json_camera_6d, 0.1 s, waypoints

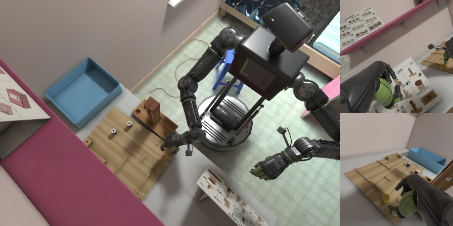R -9 210 1164, -21 65 73, -95 -31 1, 29, tips 15 16 124, 15 77 125, 6 44 75, -10 40 66, -21 39 60. L 362 246 924, -44 45 78, 72 -35 61, 8, tips 18 -31 106, 18 -64 108, 6 -44 74, -9 -40 66, -21 -39 59. Base. Camera 1261, 1 -36 -93
{"right": {"position": [-0.009, 0.210, 1.164], "rotation": [-0.231, 0.696, -0.680, -0.951, -0.309, 0.007], "gripper": 0.029, "thumb": [0.015, 0.016, 0.124], "index": [0.015, 0.077, 0.125], "middle": [0.006, 0.044, 0.075], "ring": [-0.010, 0.040, 0.066], "little": [-0.021, 0.039, 0.060]}, "left": {"position": [0.362, 0.246, 0.924], "rotation": [-0.539, -0.825, 0.168, 0.717, -0.345, 0.606], "gripper": 0.008, "thumb": [0.018, -0.031, 0.106], "index": [0.018, -0.064, 0.108], "middle": [0.006, -0.044, 0.074], "ring": [-0.009, -0.040, 0.066], "little": [-0.021, -0.039, 0.059]}, "base": [0.000, 0.000, 0.000]}

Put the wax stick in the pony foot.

{"right": {"position": [-0.025, 0.238, 1.176], "rotation": [-0.329, 0.695, -0.639, -0.936, -0.330, 0.123], "gripper": 0.029, "thumb": [0.015, 0.016, 0.124], "index": [0.015, 0.077, 0.125], "middle": [0.006, 0.044, 0.075], "ring": [-0.010, 0.041, 0.066], "little": [-0.021, 0.039, 0.059]}, "left": {"position": [0.397, 0.260, 0.901], "rotation": [-0.543, -0.784, 0.300, 0.754, -0.298, 0.586], "gripper": 0.009, "thumb": [0.018, -0.031, 0.106], "index": [0.018, -0.064, 0.108], "middle": [0.006, -0.044, 0.073], "ring": [-0.009, -0.040, 0.066], "little": [-0.022, -0.039, 0.060]}, "base": [0.000, 0.000, 0.000]}
